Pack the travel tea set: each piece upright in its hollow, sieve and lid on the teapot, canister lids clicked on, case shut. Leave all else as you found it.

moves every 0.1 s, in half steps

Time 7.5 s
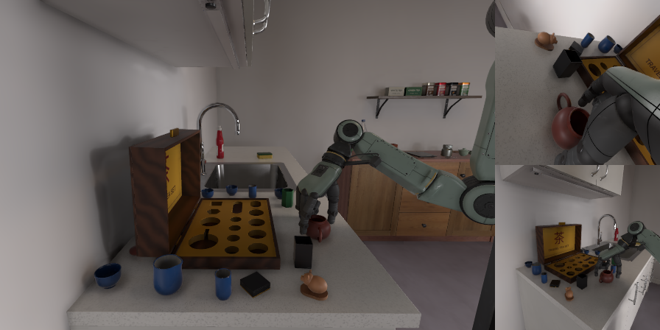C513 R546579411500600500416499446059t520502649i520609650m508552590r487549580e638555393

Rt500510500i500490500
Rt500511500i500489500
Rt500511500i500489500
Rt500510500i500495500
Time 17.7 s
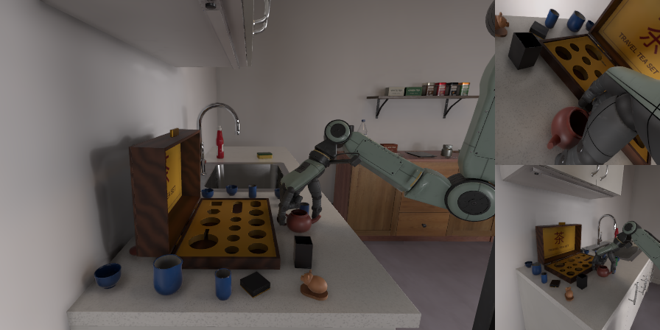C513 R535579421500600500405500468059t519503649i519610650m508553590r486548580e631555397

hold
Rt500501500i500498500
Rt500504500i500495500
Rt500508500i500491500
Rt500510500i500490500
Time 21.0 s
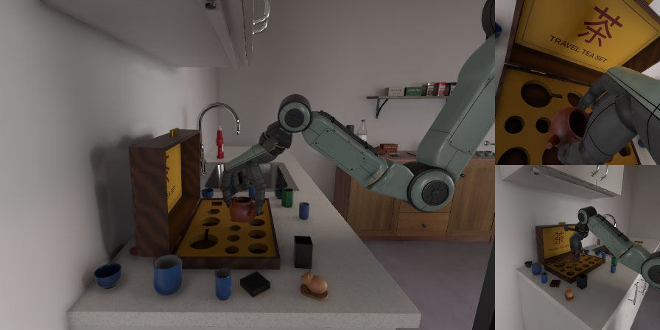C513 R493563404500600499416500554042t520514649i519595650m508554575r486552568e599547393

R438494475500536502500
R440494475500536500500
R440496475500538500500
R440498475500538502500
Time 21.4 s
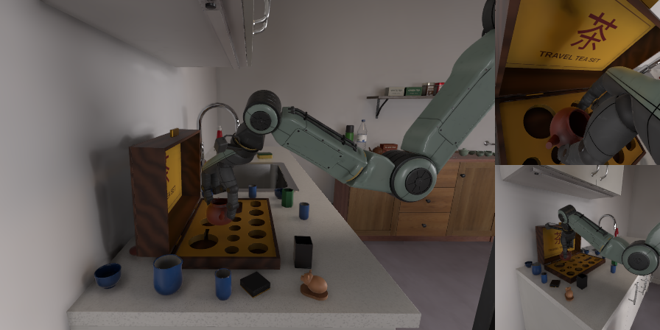C513 R479562398499600499435500576042t520514649i519595650m508554575r486552568e584539387

R444512477500534502500
R450526478500530500500
R471536486500518500500
R490536497500508502500
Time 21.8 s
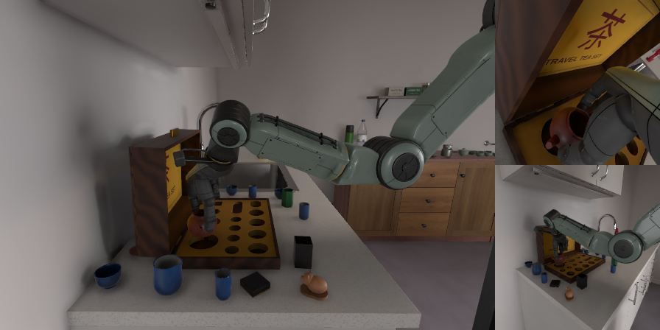C513 R471568394500600499451501587042t520514649i519595650m508554575r486552568e573530383

R500522500500502502500
hold
hold
R500510502502498498500
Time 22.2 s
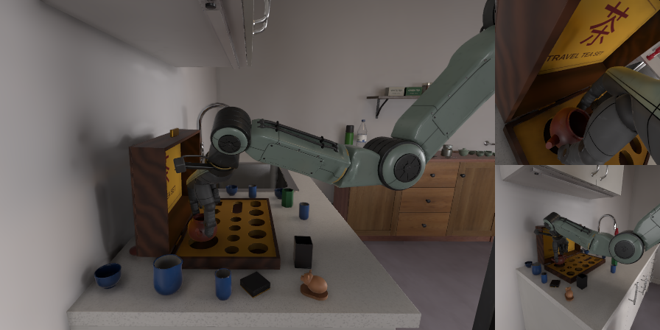C513 R471570394499600499451500587042t520514649i519595650m508554575r486552568e573531382

R500520504506496497500
R500522502
R502520500
R502520500
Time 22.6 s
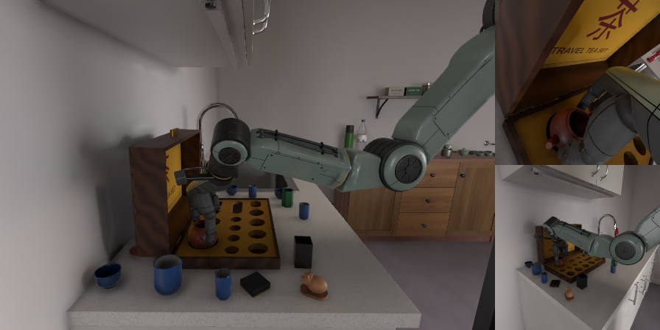C513 R471575395500600502449498586042t520514649i519595650m508554575r486552568e574531382

R500520500
R500512500
Rt500528496
hold
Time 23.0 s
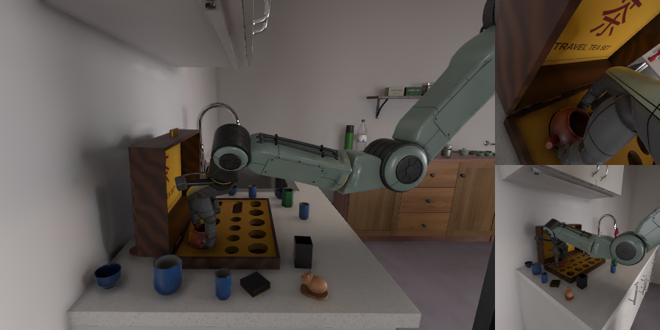C513 R471577395500600502449498586042t520514649i519595650m508554575r486552568e574532382

hold
Rt500514499i501486499
Rt501500500i500499500
Rt501499500i500501500
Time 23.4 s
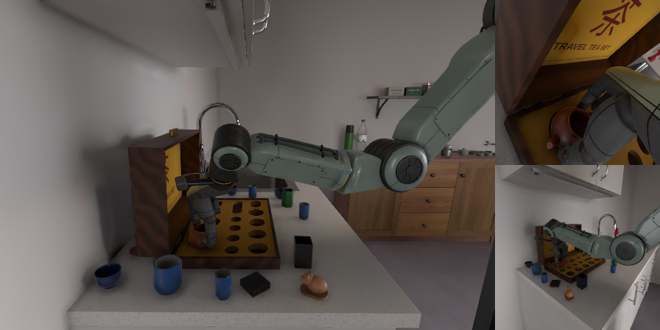C513 R471577395500600502449499586044t520512649i519597650m508554575r486552568e574532382

hold
Rt500499500i501500500
Ri500501500
Rt500495500i500505500m500500501r500500501
Rt500492500i500510500m500499506r500498505
Rt499494500i500508500m500499507r500499506
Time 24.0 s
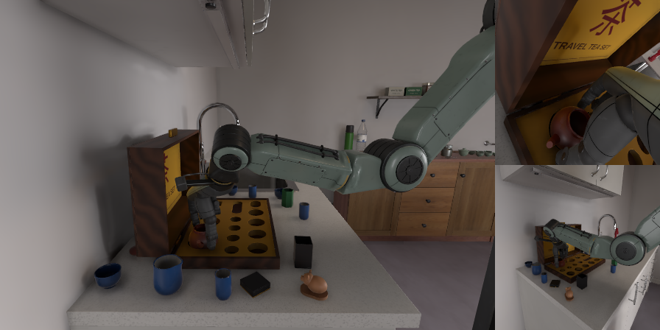C513 R471577395500600502449498586054t520506649i519605650m508553579r486551571e574532382

Rt499498500i500504500m500500507r500499506
R500492500m500500507r500499506
R500480500t500501500m500499506r500498505
R500472500m500499505r500498504
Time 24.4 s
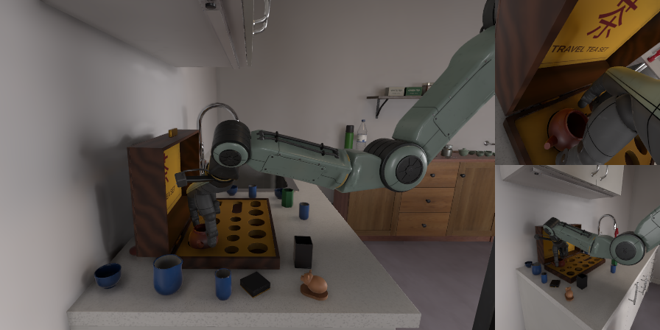C513 R471575395500600502449498586055t519505649i519607650m508553587r486549578e574532382

R500468500
R500468498t500503500i500498500m500500502
R501466494500498498500t500506500i500494500m500500501r500500501
R510472475500494498500t500509500i500491500
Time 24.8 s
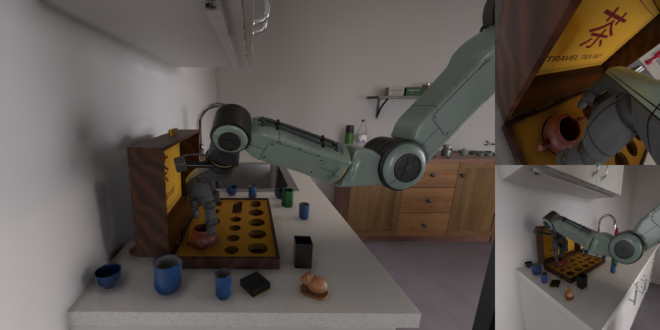C513 R471567393500600502448499586049t519509649i519603650m508552590r486548580e573531382

R521480446500486500500t500511500i500489500
R530490423500480500500t500510500i500489500
R534494411498478500500t500501500i500498500
R536494409498478500500t501509499i501490499m500500498r500500498
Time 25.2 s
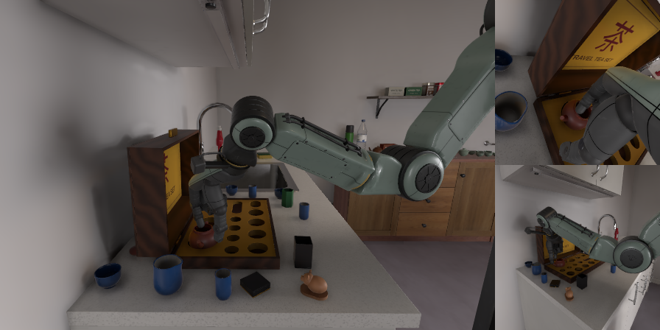C513 R478565376499600501436499577036t519518649i519594650m508552590r486548580e579534377

R534494409498476498500t500499500i500497500m501500500r501500500
R533494413498476498500t500503500m500500501
R533498419498480498500t500505499i500494499m500500501r501500500
R525506438498486500500t500502500i500501500r499500500
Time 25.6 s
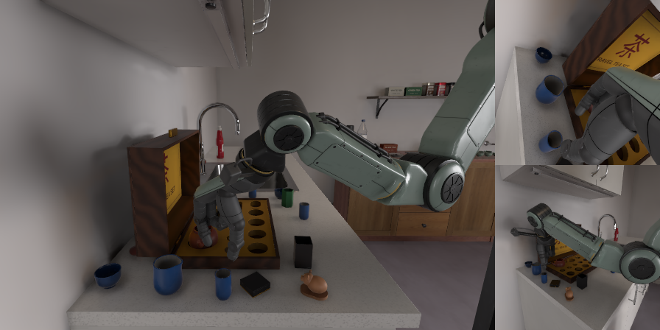C513 R485564357500600500424500566027t520523648i520587650m508552590r487548579e585537371

R511518467500492500500i500501500r499500500
R503520488500496500500
R500512498
hold
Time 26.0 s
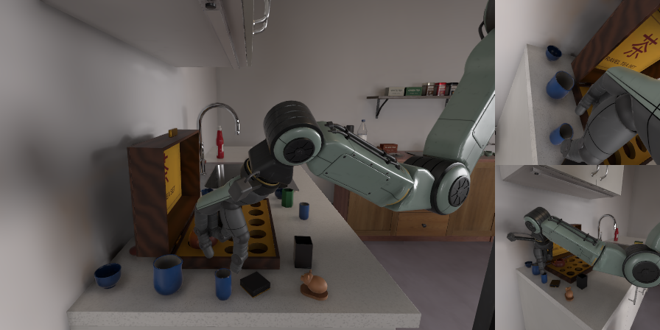C513 R486567355500600501423499563030t519522649i520589650m508552590r486548579e588539370

hold
hold
R500512500
R500526502
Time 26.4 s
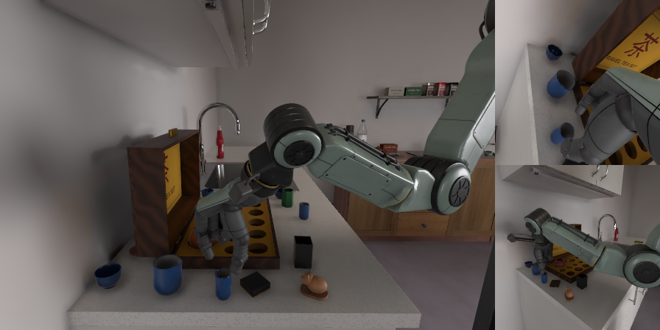C513 R486569355500600500423499563030t519522649i520589650m508552590r486548579e588539370

R502536504498500498500
R502538502
R502532500500500500500
R500522500
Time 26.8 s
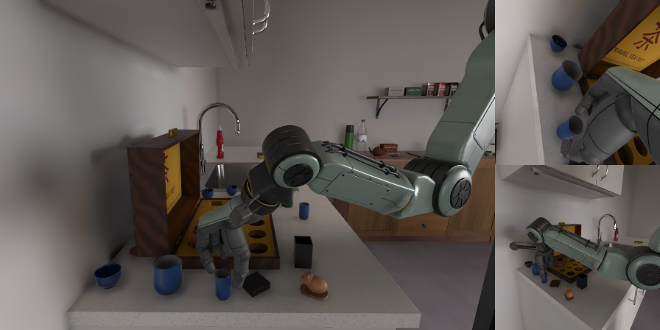C513 R487577355500600500423500563030t519522649i520589650m508552590r486548579e590540371

R500510500
hold
R500500500
Rt500502500i500498500
Rt500505500i500495500
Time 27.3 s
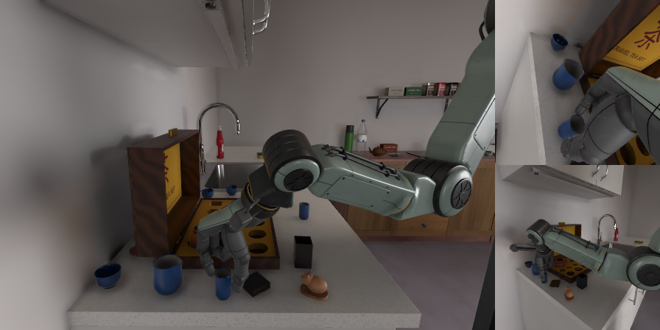C513 R487578355500600500423500563028t519523649i520589650m508552590r486548579e590540371

Rt500509500i500492500
Rt500511500i501490500
Rt500511500i501489500
Rt500510500i501489500
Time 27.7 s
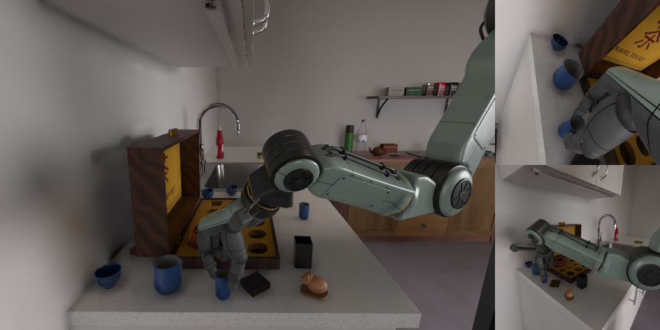C513 R486578355500600500423500563013t520534649i521579651m508552590r486548579e590540371

Rt500501499i500498499
Rt501505498i501494498m500500497r500500498
Rt501510496i502490496m500499496r500500496
Rt501511497i501489497m500500496
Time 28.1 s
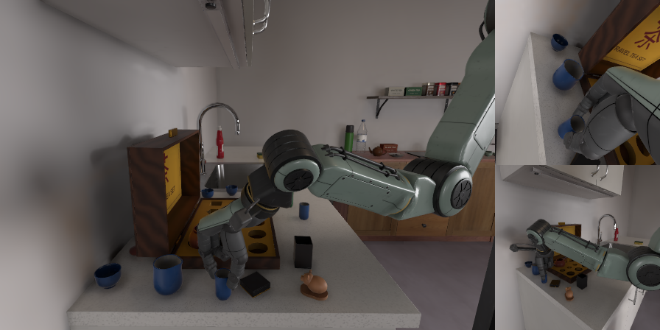C513 R486578355500600500423500563011t520534648i521577650m508552587r486548577e590540371

Rt501512497i501488497m500500496r500500496
Rm500500496r500500497
Ri502488497m500500496r500500497
Rm500500496r500501497
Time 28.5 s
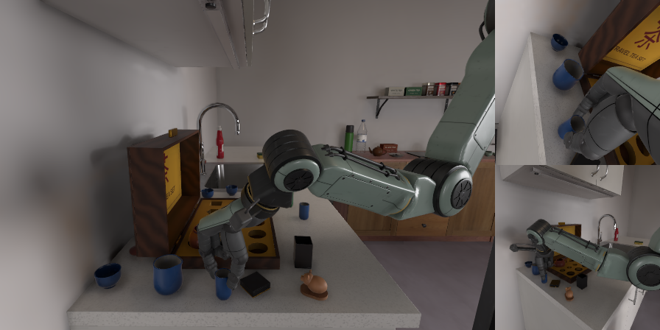C513 R487578355500600500423500563011t520534648i521577650m508552582r486549573e590540371

hold
R500496500m500500496r500501497
R500484500
R500466502m500501497r500501497
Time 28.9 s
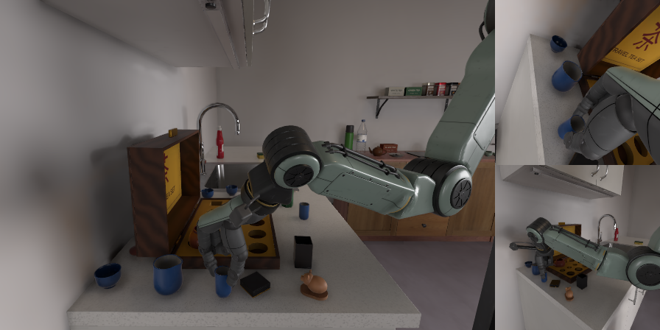C513 R487575355500600500423500563011t520534648i521577650m508552578r486550570e590540371

R501444512
R502432526
R503446556m500501499r500501499
R505468584
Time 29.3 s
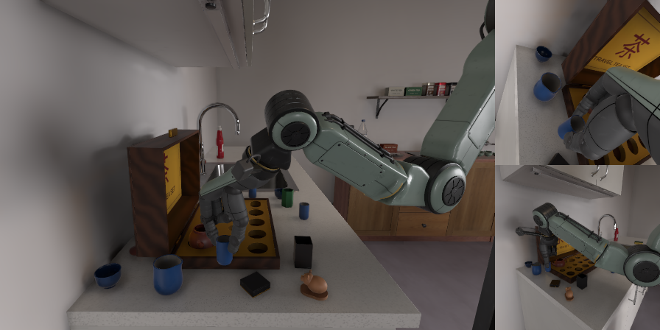C513 R487564361500600500423500563012t520534648i521577650m508554576r486551568e588539373

R506484598502500500500
R507488600
R506490598
R506496596
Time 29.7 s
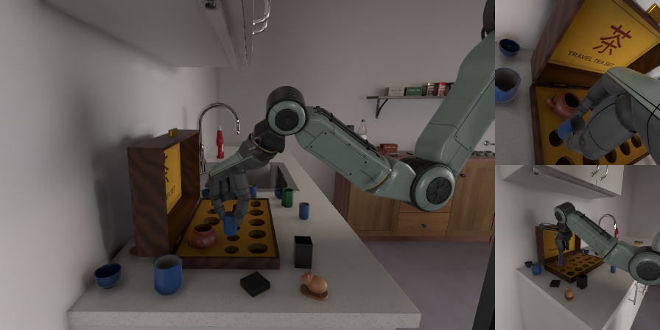C513 R488561386500600500422500563012t520534648i521577650m508554576r486551567e590542382

R505512584500500502500
R506532566
R503536536
R501532510
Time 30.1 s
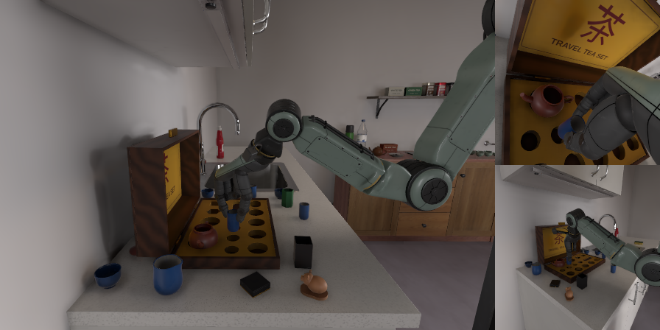C513 R489567398499600500422500563012t520534648i521577650m508554576r486551567e594545388

R500520500
hold
hold
hold
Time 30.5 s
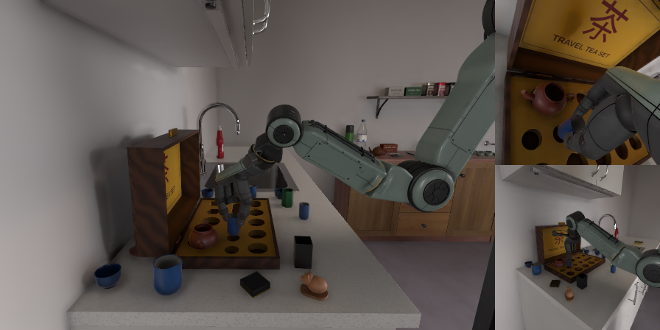C513 R489568398499600500422499563012t520534648i521577650m508554576r486551567e595545388

R500510500502502500500
R498520498
R498524498
R500522500
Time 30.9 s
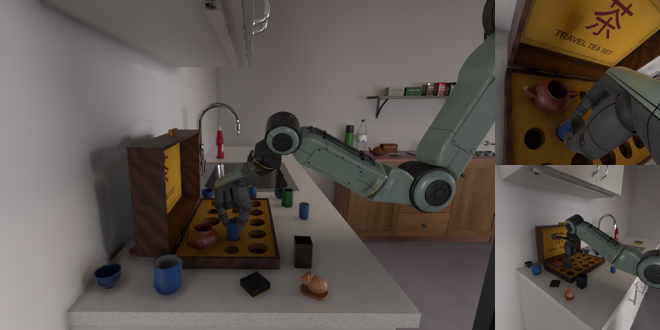C513 R489573398499600501423499564012t520534648i521577650m508554576r486551567e596546388

R502522500
R500520500
R500512500
hold
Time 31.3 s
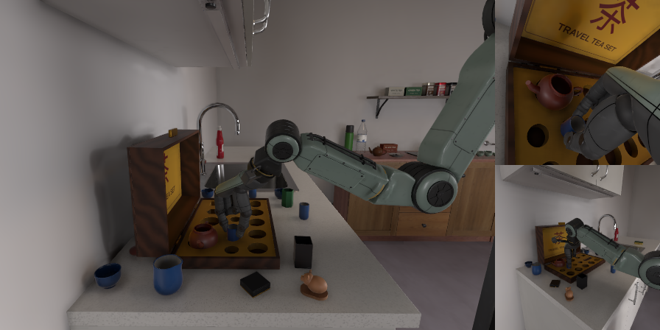C513 R489576398499600501423499564012t520534648i521577650m508554576r486551567e597546388

R500500500
hold
Rt501509498i501491498
Rt500503499i500497499
Rt500499500i500501500
hold
Rt500499500i500501500
Rt500499500
Rt500497500i500503500
Rt500493500i499507500m500499504r500499503
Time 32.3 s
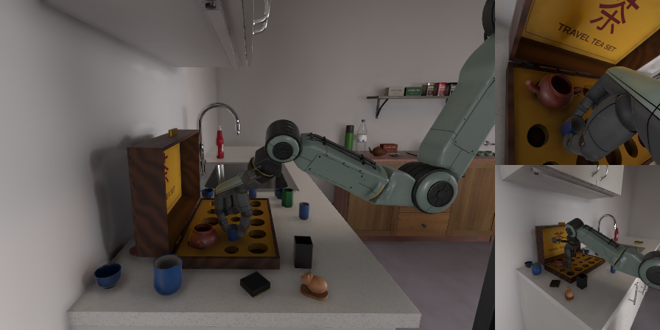C513 R489576398499600501423499564017t519531648i521580650m508554576r486551567e597546388

Rm500498508r500497507
Rt500496500m500498509r500498509
Rm500499508r500498508
Rm500500503r500500505
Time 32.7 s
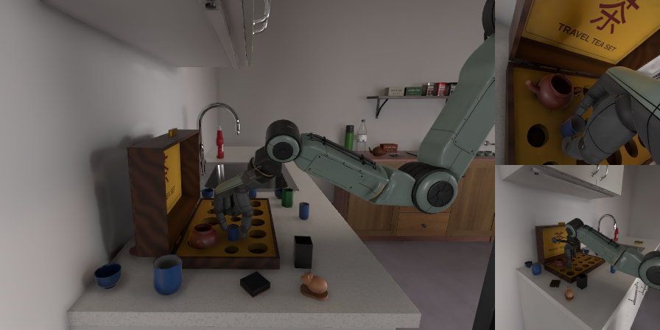C513 R489576398499600501423499564024t519526648i520586650m508552586r486548577e597546388

R500498500m500500503r500500503
R500482500m500500503
R500466500
R500460500m500501502
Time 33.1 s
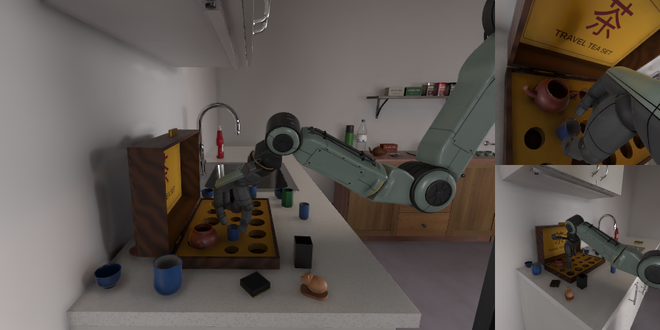C513 R489571398499600501423498564024t519526648i520586650m508552589r486549579e596546388

R503462506t501498501i500502500
R515464529t501495501i500506500r500500501
R527468556500502498500t500491500i500509500
R537482577500504498500t500490500i500510500
